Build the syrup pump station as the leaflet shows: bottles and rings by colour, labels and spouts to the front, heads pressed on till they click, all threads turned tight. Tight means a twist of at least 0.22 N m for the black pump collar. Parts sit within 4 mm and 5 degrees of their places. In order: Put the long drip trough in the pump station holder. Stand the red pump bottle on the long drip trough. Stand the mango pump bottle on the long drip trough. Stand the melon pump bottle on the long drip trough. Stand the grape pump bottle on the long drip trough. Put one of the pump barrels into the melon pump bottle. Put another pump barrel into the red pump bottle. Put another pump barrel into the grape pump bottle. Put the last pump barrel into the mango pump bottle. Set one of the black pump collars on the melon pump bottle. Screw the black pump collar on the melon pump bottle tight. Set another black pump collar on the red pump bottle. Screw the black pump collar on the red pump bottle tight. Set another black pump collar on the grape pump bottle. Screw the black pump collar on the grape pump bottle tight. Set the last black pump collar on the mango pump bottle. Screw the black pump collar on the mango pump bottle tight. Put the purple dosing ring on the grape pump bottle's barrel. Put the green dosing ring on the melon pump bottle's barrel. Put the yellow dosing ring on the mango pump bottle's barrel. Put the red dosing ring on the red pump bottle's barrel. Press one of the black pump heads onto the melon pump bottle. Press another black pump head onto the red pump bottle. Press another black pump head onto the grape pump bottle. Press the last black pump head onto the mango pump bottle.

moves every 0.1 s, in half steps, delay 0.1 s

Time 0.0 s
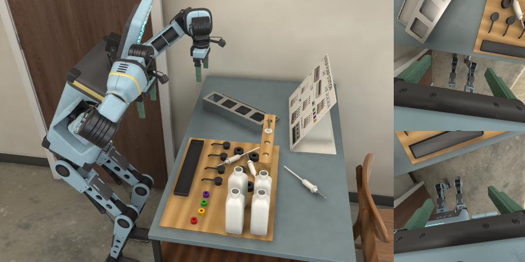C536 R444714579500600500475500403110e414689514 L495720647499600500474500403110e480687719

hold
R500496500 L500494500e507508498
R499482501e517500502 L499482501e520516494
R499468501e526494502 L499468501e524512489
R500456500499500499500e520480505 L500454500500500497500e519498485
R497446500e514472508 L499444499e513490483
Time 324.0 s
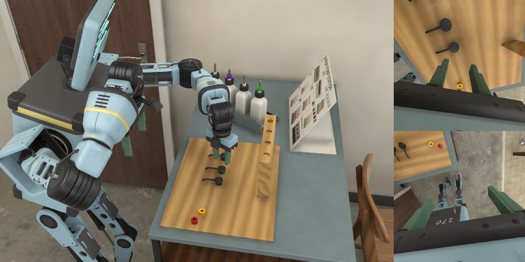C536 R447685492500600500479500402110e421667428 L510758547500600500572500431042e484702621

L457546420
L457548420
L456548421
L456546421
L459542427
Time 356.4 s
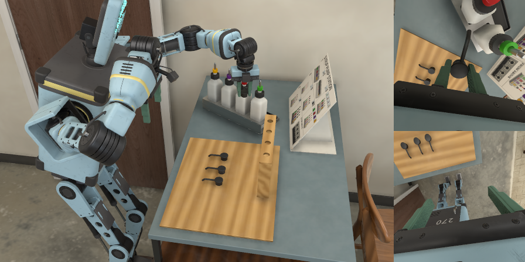C536 R455685531500600500480500402110e430667467 L539736632500600500600500501032e484694686

L518460522500536500500
L521464525501536501500
L522468526500536500500
L525472529500536500500
L530476533501536499500
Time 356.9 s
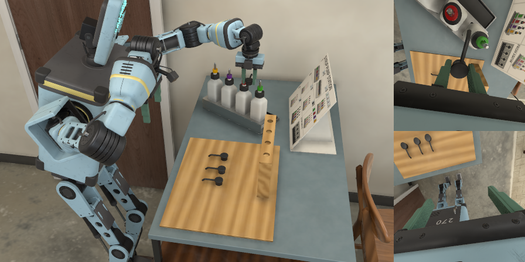C536 R455685531500600500480500402110e430667467 L544726638500600499595500468032e485689684

L534480534501536499500
L538490535500536500500
L537500534500534500500
L528512526501526499500
L518518516501516499500
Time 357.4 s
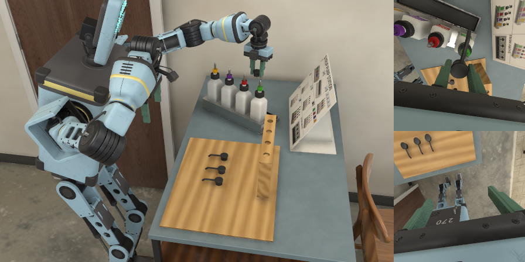C536 R455685531500600500480500402110e430667467 L554722647500600499578500438032e486686679

L509514508
hold
hold
hold
L504506484
L505510472
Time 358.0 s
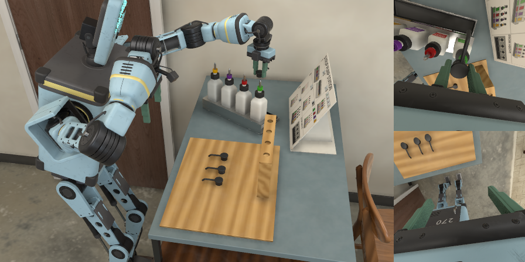C536 R455685531500600500480500402110e430667467 L557725650500600500574500432032e487687678

L503510479
L501508493501500499500
L500512500
L500514503
hold
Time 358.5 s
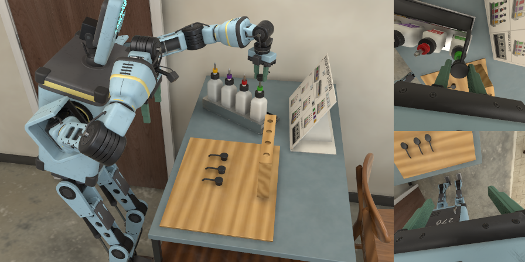C536 R455685531500600500480500402110e430667467 L557727645501600501574500432032e488688676

L500504500
hold
L500504500
hold
L500510500
L500514500
L500520500
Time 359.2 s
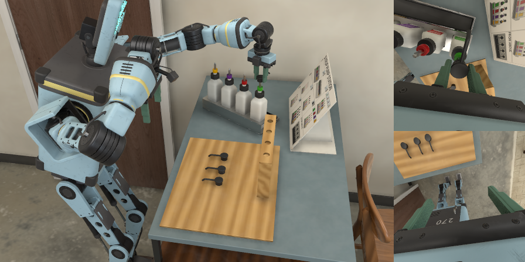C536 R455685531500600500480500402110e430667467 L557728646501600500574499432032e487689676

L500524500
hold
hold
L500506500
L501498501
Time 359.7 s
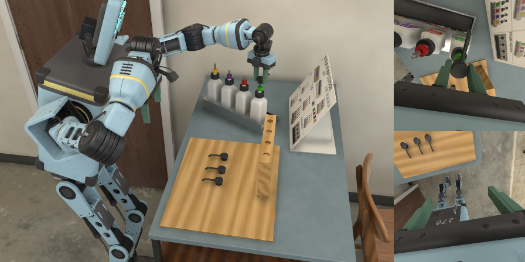C536 R455685531500600500480500402110e430667467 L557730646501600500574499432032e487690677

L501490501
L500482500
L499484499
hold
hold
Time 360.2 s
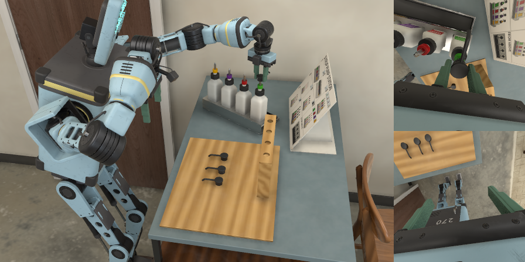C536 R455684531500600500480500402110e430667467 L557727646501600500574500432032e488688676

hold
L500510500
L500516500500500500514
L500512500
L500504500
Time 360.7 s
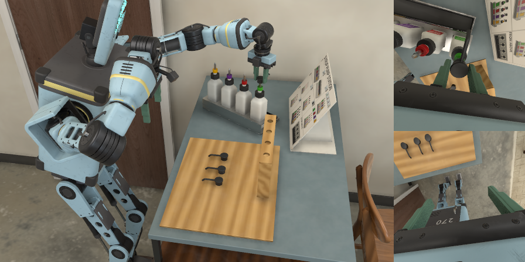C536 R455684531500600500480500402110e430667467 L557729646501600500574500432041e488689676

hold
L500498500
L500484500
L499470499500498500500
L493462490500492500500
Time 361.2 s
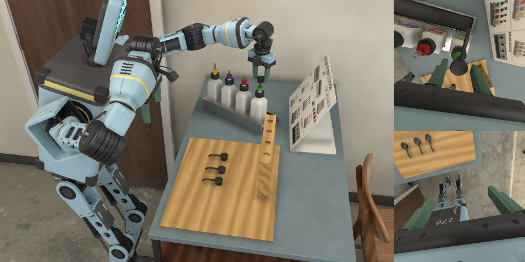C536 R455685531500600500480500402110e430667467 L557727646501600500574500433046e488689676

L486464476500484500508
L479480464499476501500
L472500457499468501500
L472514457500464500500
L473522459500464500500
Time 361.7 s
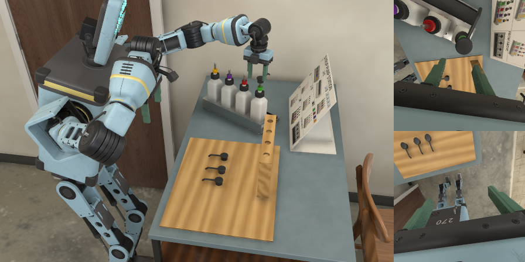C536 R455685531500600500480500402110e430667467 L552722637500600500587500450054e487686676

L474528460499464501500
L475530463499464501500
L477534465500464500500e499510504
L478538468500464500500
L478538471500464500500
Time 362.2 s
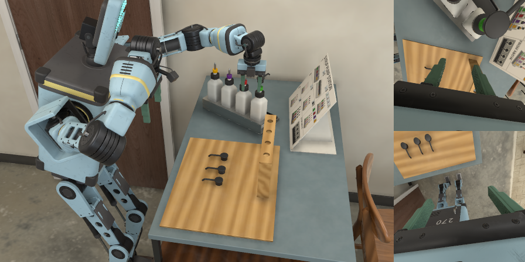C536 R455684531500600500480500402110e430667467 L544730627500600500598500483054e487690677

L478542471500464500500
L479540470500464500500
L478538468499464501500
L476538467499464501500
L478536468499464499500
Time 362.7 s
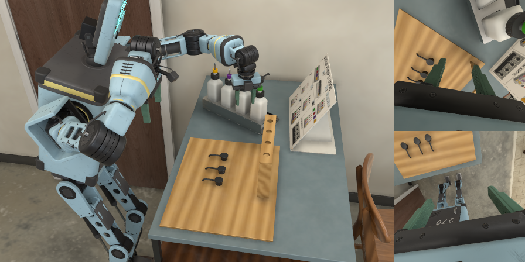C536 R455685531500600500480500402110e430667467 L538741619500600500598500518054e488695677

L478538468500464500500
L478538468500464500500
L476538467500464500500
L476536467500464500500
L476536467500464500500
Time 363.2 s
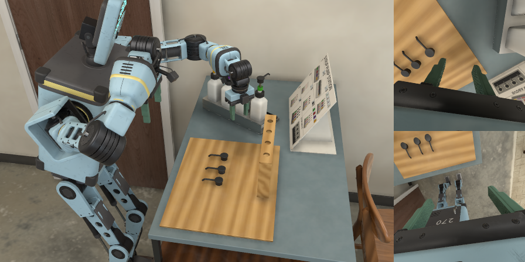C536 R455685531500600500480500402110e430667467 L531752610500600500587500550054e489700675

L476538470500464500500
L478538468499464499500
L478540468499464499500
L478540468500464500500
L476540467499464501500e505514480
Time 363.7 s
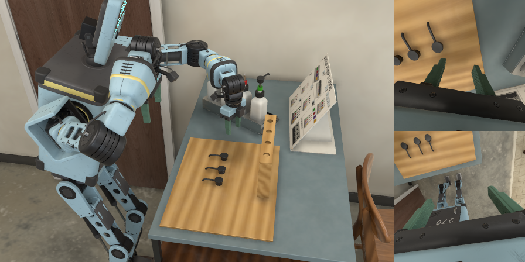C536 R455685531500600500480500402110e430667467 L524763601501600500564499577054e489706671

L476538467499464501500
L478538468500464500500
L476538467500466500500
L478538468500466500500
L479532472500470500500
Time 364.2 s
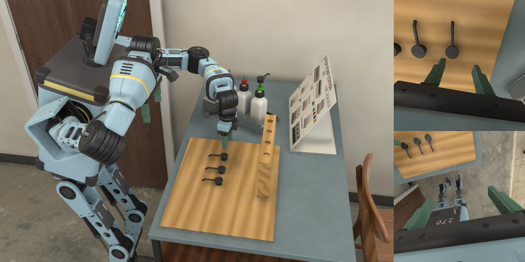C536 R455684531500600500480500402110e430667467 L517773592500600500535500594054e490711665

L484526479499476499500
L491514489499486499500
L497504497500496500500
hold
hold
L503512503
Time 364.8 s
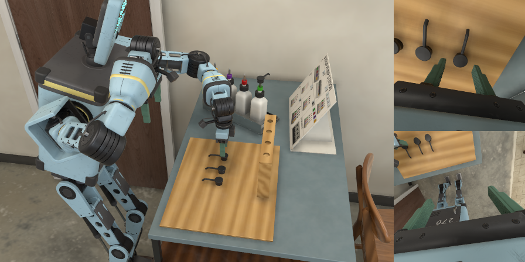C536 R455684531500600500480500402110e430667467 L514778589500600500520500598054e490714662

L503526503
L503538503
L501542501
L500538500
L500526500
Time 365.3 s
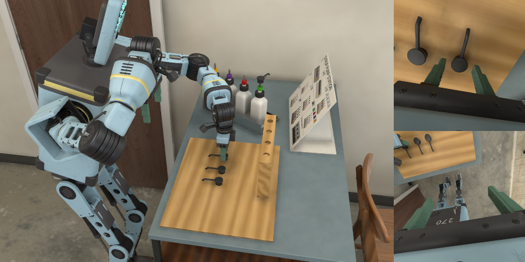C536 R455685531500600500480500402110e430667467 L515785589500600500520500598054e489718661

L500512500
L500504500
hold
L500500500501500499460
L500500500501500499460
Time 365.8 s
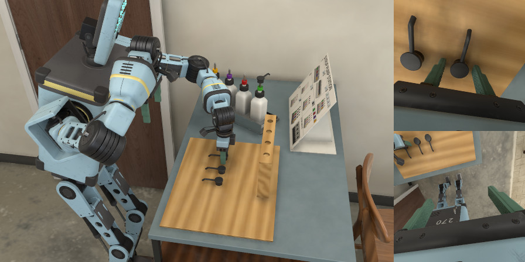C536 R455684531500600500480500402110e430667467 L515789589500600500520500598054e489720661

L500500500500500500460
L500500500500500500467
hold
hold
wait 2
L500484500
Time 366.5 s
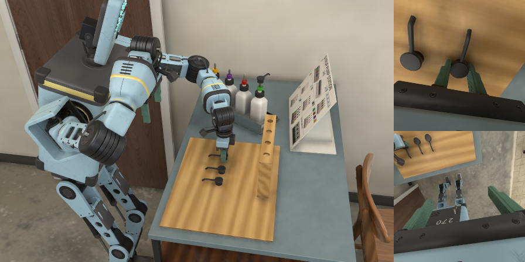C536 R455685531500600500480500402110e430667467 L515789589501600500520499598032e489720661

L500464503499502501500
L502446515499514501500
L505440530501526501500
L510442539500532500500
L510452545500534500500
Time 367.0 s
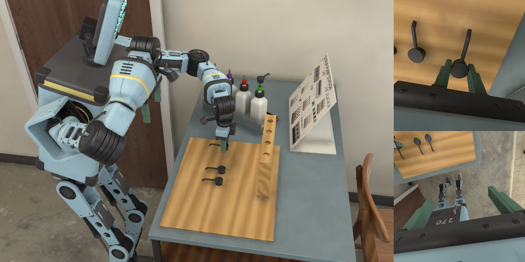C536 R455684531500600500480500402110e430667467 L516777593500600500533500594032e490714665

L509458546501536501500
L507460545501536501500
L507460545500536500500
L509458546500536500500
L509458546501536501500
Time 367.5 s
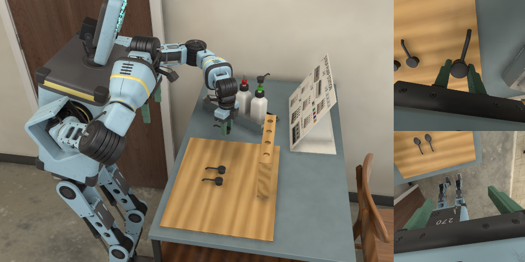C536 R455685531500600500480500402110e430667467 L519765606501600500563500577032e488707676

L510458545501534501500
L512456546500534500500
L509456546500536500500
L509458546501536501500
L512460546501536501500
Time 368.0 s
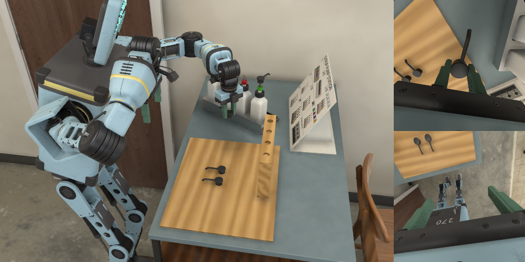C536 R455685531500600500480500402110e430667467 L522753619500600500586500551032e484702686

L513460548501536499500
L510460548500536500500
L510458548501536501500
L510458548501536501500e484476523
L510458548500536500500
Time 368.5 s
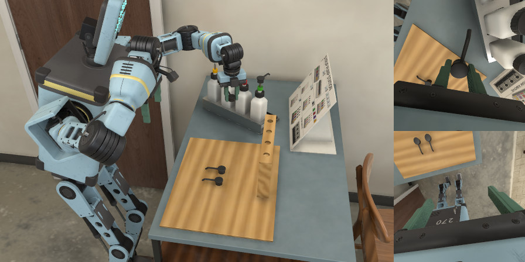C536 R455685531500600500480500402110e430667467 L525741632500600501598500519032e481697693

L509458549501536499500
L507460548503536500500
L509458546501536501500
L513460548500536500500
L514466546500536500500
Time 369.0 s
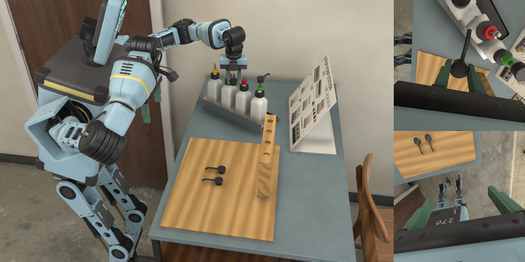C536 R455685531500600500480500402110e430667467 L528730645500600501599500484032e476692699

L519470545500536500500
L523474546500536500500
L528480543500536500500
L531486540500536500500
L534494537500536500500
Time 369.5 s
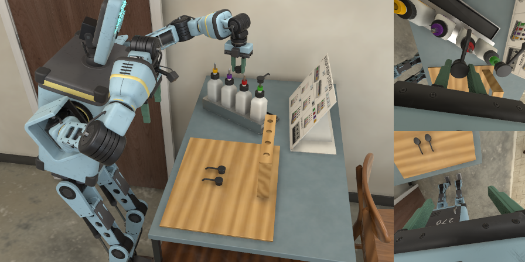C536 R455685531500600500480500402110e430667467 L535723657500600500587500452032e475690701

L534502537500534500500
L528514529500526500500
L518522516500516500500
L507516507
hold
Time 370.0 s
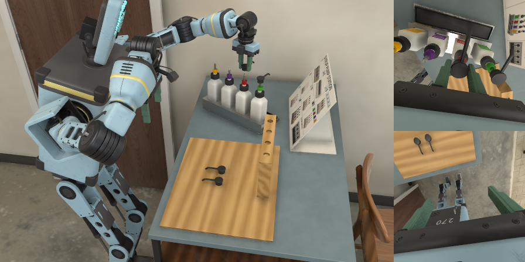C536 R455685531500600500480500402110e430667467 L542725665500600499574500432032e476690699

L500500500
hold
L500502497
L500502489501500499500
L498502479
L496502477
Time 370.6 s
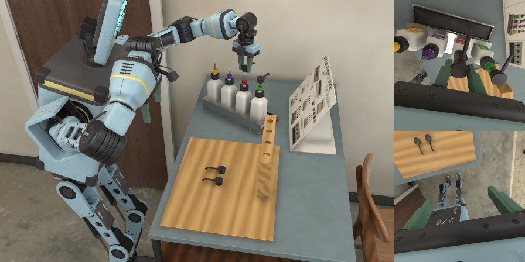C536 R455685531500600500480500402110e430667467 L542726663501600500574500432032e476691699

L497502483501500499500
L498506490
L500510497
L500512500
L500512500
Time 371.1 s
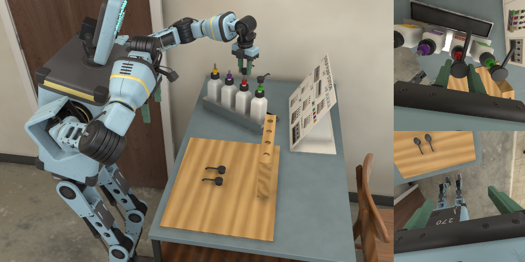C536 R455685531500600500480500402110e430667467 L542727660501600501574500432032e477691698

L500508500
hold
hold
L501510501
L500514500
L500520500
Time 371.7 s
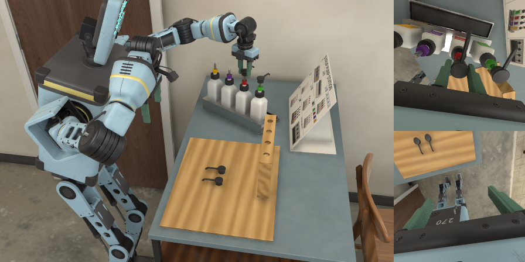C536 R455685531500600500480500402110e430667467 L542729660501600501574499432032e477692699

L501524501
L501522501500500503500
L501516501
L501506501
L500498500
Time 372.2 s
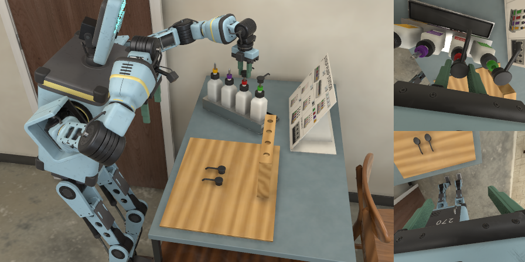C536 R455685530500600500480500402110e430667467 L541730660501600501574499432032e477693699

L500490500
L500482500
L500484500
hold
hold
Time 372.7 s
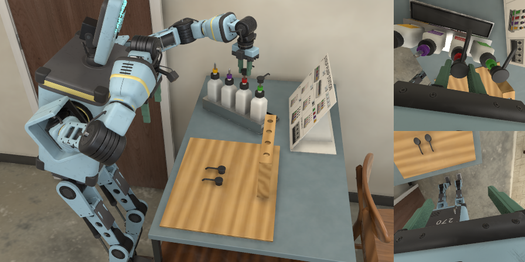C536 R455684531500600500480500402110e430667467 L541728660501600501574500432032e477692698

hold
L500510500
L500518500500500500514
hold
L500504500
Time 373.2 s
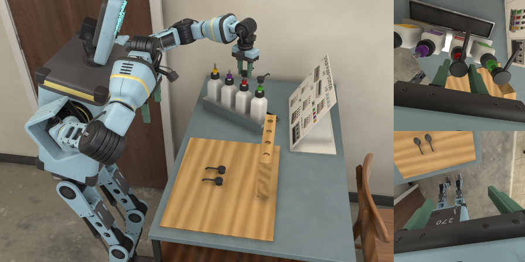C536 R455684531500600500480500402110e430667467 L542730660501600501574500432044e477692699

hold
L500498500
L500484500
L499470499500498500500
L491462489500492500500e501478496
L485464475500486500508
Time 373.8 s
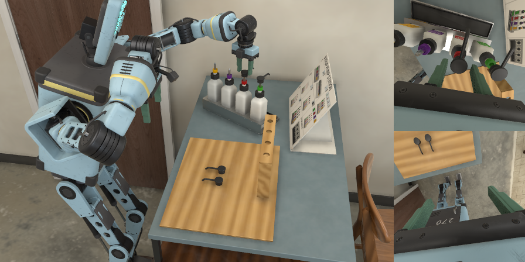C536 R455685531500600500480500402110e430667467 L541725660501600501575500433046e477691698

L477480463500476500500
L471498452500468500500
L471514446500464500500
L475522444500464500500
L480526446499464501500
